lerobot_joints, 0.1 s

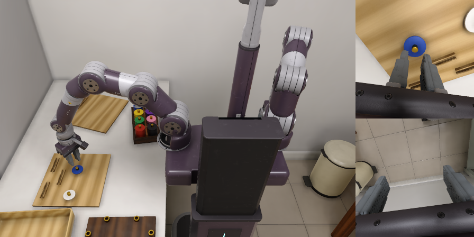R joints 19 8 43 115 0 13 -19, 309 -273 113, 0 0 -100, 0 100 0, 94. L joints 85 41 24 84 -1 31 -30, 100 622 82, -1 0 -100, -81 59 0, 24. Torso joints 721. Base. Camera -732 190 1072, 74 -1 -67, -1 -100 1
{"right_j1.pos": 19.0, "right_j2.pos": 8.3, "right_j3.pos": 43.4, "right_j4.pos": 115.4, "right_j5.pos": 0.2, "right_j6.pos": 12.9, "right_j7.pos": -19.2, "right_grip.pos": 100, "left_j1.pos": 84.5, "left_j2.pos": 41.3, "left_j3.pos": 23.8, "left_j4.pos": 83.6, "left_j5.pos": -0.6, "left_j6.pos": 31.5, "left_j7.pos": -30.3, "left_grip.pos": 25, "t1.pos": 720.7, "forward.pos": 0.0, "left.pos": 0.0, "turn_left.pos": 0.0}

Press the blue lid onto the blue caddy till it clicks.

{"right_j1.pos": 19.0, "right_j2.pos": 8.3, "right_j3.pos": 43.4, "right_j4.pos": 115.4, "right_j5.pos": 0.1, "right_j6.pos": 12.9, "right_j7.pos": -19.0, "right_grip.pos": 100, "left_j1.pos": 84.6, "left_j2.pos": 41.4, "left_j3.pos": 23.7, "left_j4.pos": 83.5, "left_j5.pos": -0.5, "left_j6.pos": 31.6, "left_j7.pos": -30.4, "left_grip.pos": 25, "t1.pos": 720.7, "forward.pos": -0.1, "left.pos": 0.0, "turn_left.pos": 0.0}
